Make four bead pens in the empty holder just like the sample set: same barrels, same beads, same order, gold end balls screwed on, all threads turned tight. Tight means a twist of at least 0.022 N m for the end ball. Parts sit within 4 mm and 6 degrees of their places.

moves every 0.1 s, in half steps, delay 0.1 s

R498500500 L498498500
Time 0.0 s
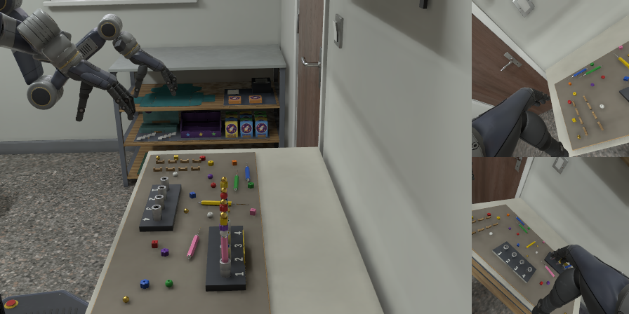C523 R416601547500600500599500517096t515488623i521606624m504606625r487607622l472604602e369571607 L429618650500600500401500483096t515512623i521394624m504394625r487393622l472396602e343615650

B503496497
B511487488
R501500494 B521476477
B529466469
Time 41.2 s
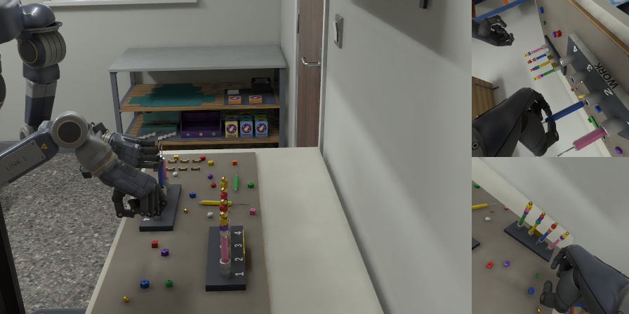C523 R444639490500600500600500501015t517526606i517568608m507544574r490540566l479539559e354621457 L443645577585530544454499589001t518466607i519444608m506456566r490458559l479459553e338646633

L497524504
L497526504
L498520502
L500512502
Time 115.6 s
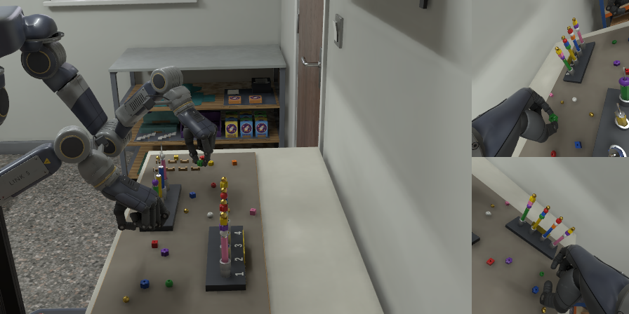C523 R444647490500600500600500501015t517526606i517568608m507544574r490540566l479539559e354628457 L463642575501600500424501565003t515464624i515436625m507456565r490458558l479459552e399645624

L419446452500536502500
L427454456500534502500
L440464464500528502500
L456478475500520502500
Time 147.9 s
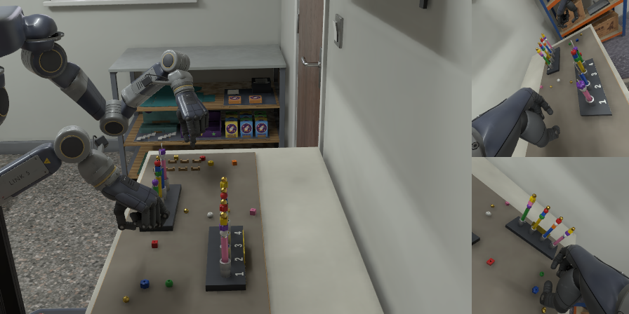C523 R444647490500600500600500501015t517526606i517568608m507544574r490540566l479539559e354628457 L462645613500600500455500589013t515473624i515433625m507457574r490460566l478461559e394638655

L566544569500514498500e522470522
L566544569500514498500
L566544571500512498500
L565546567500512498500
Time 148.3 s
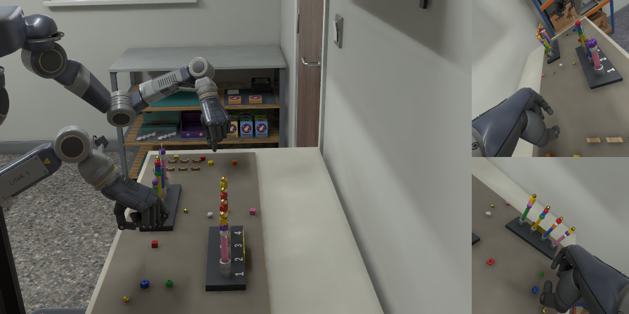C523 R444647490500600500600500501015t517526606i517568608m507544574r490540566l479539559e354628457 L478655628500600499465500594013t515473624i515433625m507457574r490460566l478461559e401631659

L559546564500512500500
L549542554502510498500
L535536539502508498500
L520528522
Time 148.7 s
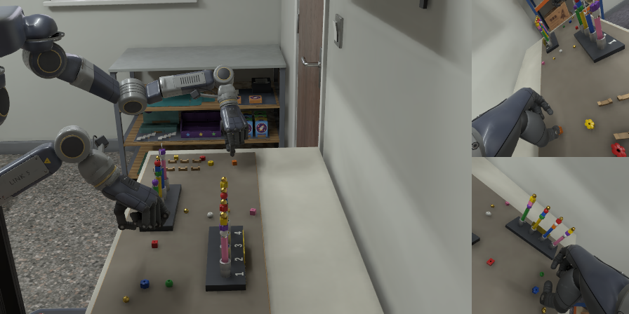C523 R444647490500600500600500501015t517526606i517568608m507544574r490540566l479539559e354628457 L489665640499600500473500596013t515473624i515433625m507457574r490460566l478461559e410621658

L508518510500502498500
L501508504
hold
hold
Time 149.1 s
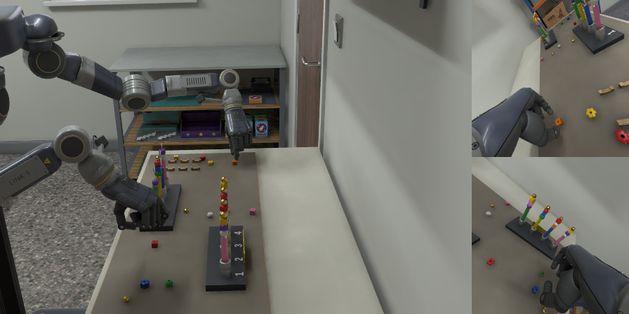C523 R444647490500600500600500501015t517526606i517568608m507544574r490540566l479539559e354628457 L490667641500600500474500596013t515473624i515433625m507457574r490460566l478461559e412619657

L498500500
hold
hold
L498504500
L496510499
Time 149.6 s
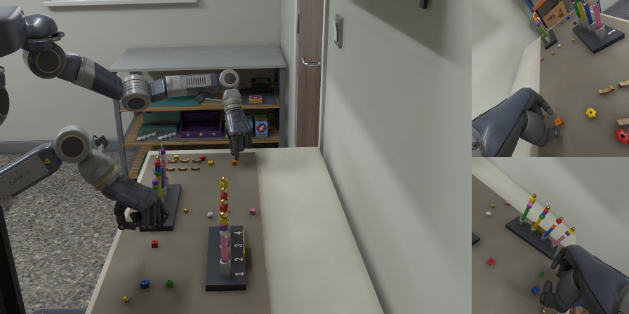C523 R444647490500600500600500501015t517526606i517568608m507544574r490540566l479539559e354628457 L491668641500600500474500596013t515473624i515433625m507457574r490460566l478461559e412620657

L496520499
L496524499
L498518500
L498512500
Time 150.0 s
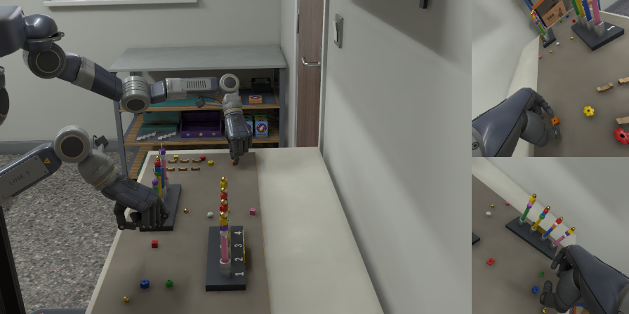C523 R444647490500600500600500501015t517526606i517568608m507544574r490540566l479539559e354628457 L490672641500600500474500596013t515473624i515433625m507457574r490460566l478461559e412621656

hold
hold
Lt500498500i500502500
Lt501493499i501506499m500500497r500499498l501500498
Lr500500497
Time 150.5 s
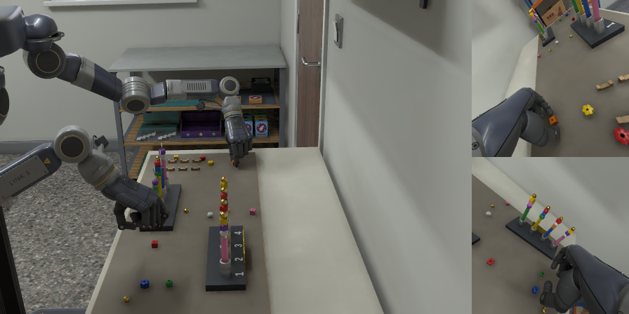C523 R444647490500600500600500501015t517526606i517568608m507544574r490540566l479539559e354628457 L490673641500600500474500596012t515472624i515433625m507457574r490460566l478461559e412621656

L498500502t500502500i500499500m499500501r500500501l500500501
Lt499499501i499501501
hold
Li500502501
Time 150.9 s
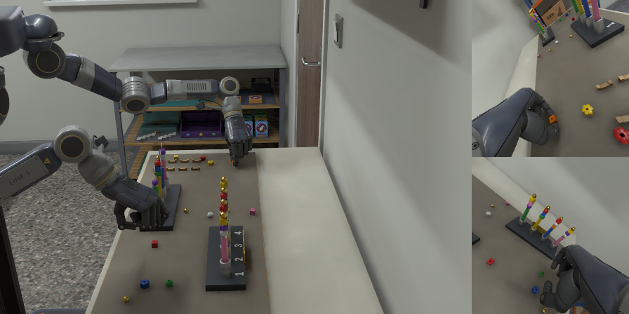C523 R444647490500600500600500501015t517526606i517568608m507544574r490540566l479539559e354628457 L490673641500600500474500596007t515469624i515437625m506457574r490460566l479461560e412621656

Lt500495500i501505500
Lt500495500i501506500
Lt500495500i500506500
Lt500498499i500504499
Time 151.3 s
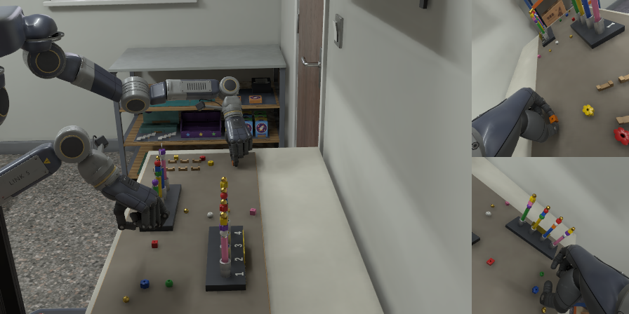C523 R444647490500600500600500501015t517526606i517568608m507544574r490540566l479539559e354628457 L490673641500600500474501596003t515465625i516439626m506457574r490460566l478461560e412621656

Lt501494498i501507497m500500498r500500498l501500498
L498502502t501493497i501509496m501500497r500500497l501500497
Lt501491497i502509497
L498498502m500500497r500500497l501500497
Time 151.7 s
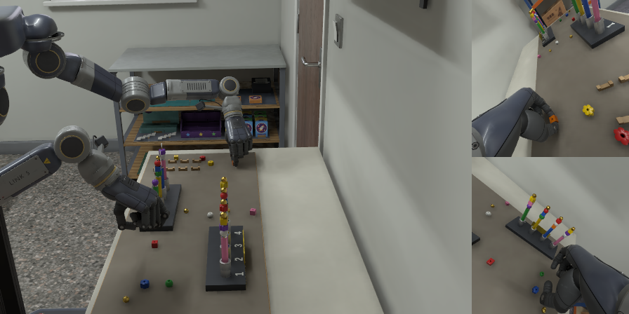C523 R444647490500600500600500501015t517526606i517568608m507544574r490540566l479539559e354628457 L490673641500600500474500596002t515465624i516440625m506457572r490460564l479461558e412621656

L498492502m500500497r500500497
L493484495t501492498i501509498m500500497l500500498
L487472483m500500497r500500497l500500498
L475464471500502500500
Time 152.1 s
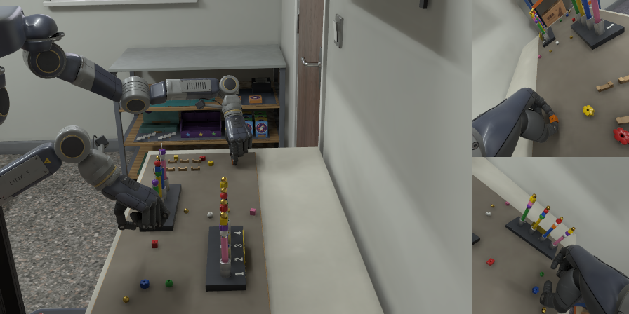C523 R444647490500600500600500501015t517526606i517568608m507544574r490540566l479539559e354628457 L490671640500600500474500596001t515465624i516440626m507456569r491460561l479461555e410622656

L466456455500506500500m500500497l500499498
L456454441500508500500m500500497r499499498e477524504
L448452431500508502500e475524501
L441452426500508502500
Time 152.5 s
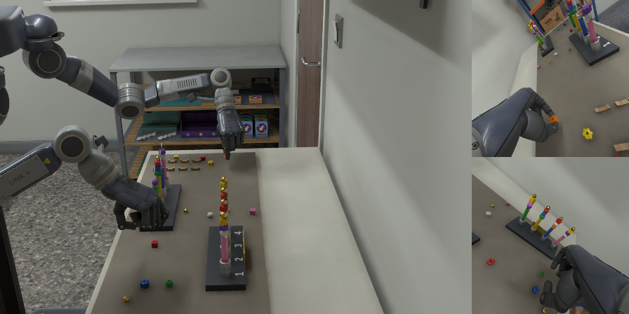C523 R444647490500600500600500501015t517526606i517568608m507544574r490540566l479539559e354628457 L482662629501600500478500598002t515465624i516441626m507456566r490460559l479460553e404628657

L441452424500510500500m500499499r500498499l500499499
L443452424498510500500
L443450422498510502500
L443450424500510502500
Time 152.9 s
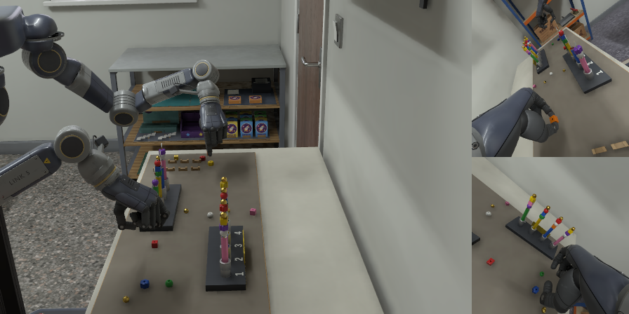C523 R444647490500600500600500501015t517526606i517568608m507544574r490540566l479539559e354628457 L469651612501600500485500599002t515465624i516441626m507455564r490458557l478459552e402633654

L441452424500508502500
L441452424498508502500
L443452424498510500500e517494485
L445454427500510500500
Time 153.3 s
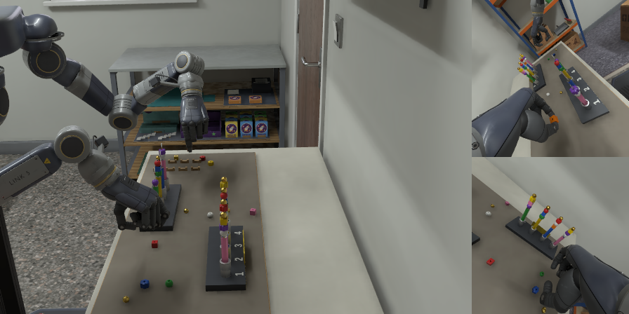C523 R444647490500600500600500501015t517526606i517568608m507544574r490540566l479539559e354628457 L456640595500600500491500600002t515465624i516441626m507455564r490458557l478459552e404633651

L444454428500508502500
L449460435500508502500
L459472448498506500500
L471484462498504500500
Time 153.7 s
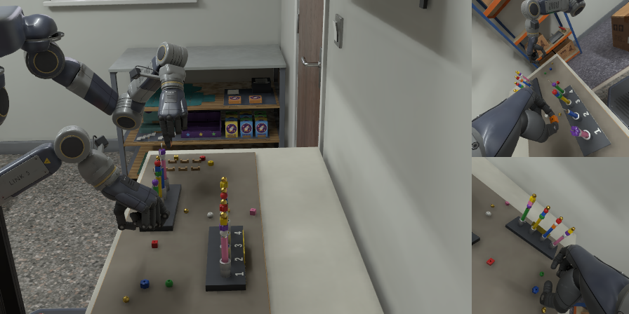C523 R444647490500600500600500501015t517526606i517568608m507544574r490540566l479539559e354628457 L445631580500600501498499600002t515465624i516441626m507455564r490458557l478459552e409631646

L482492478
L491498492500502500500
L496500499
hold
